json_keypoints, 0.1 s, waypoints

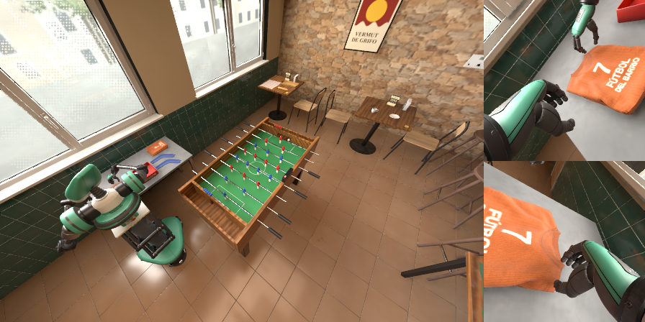R 609 -68 42, 1 2 -100, 45 89 2, 41, tips 15 19 124, 21 75 125, 4 75 125, -12 75 122, -27 77 109. L 471 182 119, 1 -1 -100, -91 42 -1, 41, tips 15 -19 124, 21 -75 125, 4 -75 125, -13 -75 122, -27 -77 109. Base. Camera -1169 -233 1436, 46 -48 -74, -77 -64 -6
{"right": {"points": [608.0, -69.4, 162.2, 595.2, -95.0, 41.7, 622.8, -40.2, 42.7], "thumb": [15.0, 18.6, 124.3], "index": [21.1, 74.9, 125.1], "middle": [4.1, 75.2, 124.9], "ring": [-12.4, 75.0, 121.8], "little": [-27.5, 76.9, 109.4]}, "left": {"points": [469.8, 183.0, 238.9, 443.4, 194.7, 118.5, 498.6, 168.9, 119.3], "thumb": [15.2, -19.0, 124.3], "index": [20.9, -74.8, 125.3], "middle": [4.1, -75.0, 125.4], "ring": [-12.6, -75.2, 121.8], "little": [-27.1, -77.0, 109.4]}, "base": [0.0, 0.0, 0.000]}

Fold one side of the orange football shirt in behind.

{"right": {"points": [607.8, -65.8, 146.4, 594.8, -91.4, 25.9, 623.0, -36.9, 27.0], "thumb": [14.9, 18.7, 124.8], "index": [20.7, 75.3, 124.8], "middle": [3.9, 75.5, 125.1], "little": [-27.3, 76.2, 109.6]}, "left": {"points": [469.3, 182.7, 239.3, 442.7, 194.5, 118.9, 498.3, 168.5, 119.7], "thumb": [15.0, -18.1, 124.1], "index": [21.0, -74.6, 125.3], "middle": [4.3, -75.3, 124.8], "little": [-27.1, -77.1, 109.4]}, "base": [0.6, 0.1, 0.000]}
